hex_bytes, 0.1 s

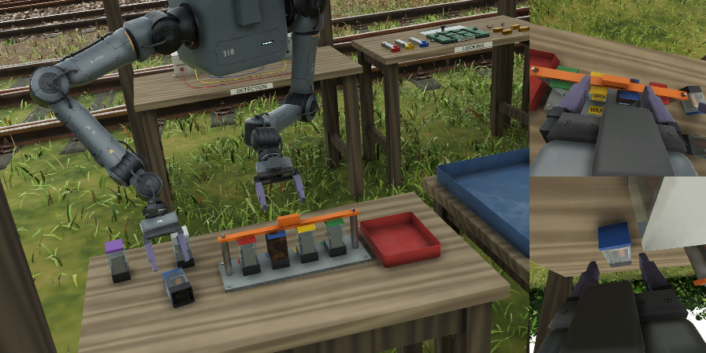R -347 820 1359, 21 82 -53, 93 0 37, 74. L -38 725 1457, 17 55 -82, -98 0 -20, 94. Base. Camera 902, -5 41 91, 99 12 0

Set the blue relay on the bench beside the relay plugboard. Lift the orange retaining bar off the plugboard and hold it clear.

7FE8038857F58028073677FA7FB861800800800000800800800
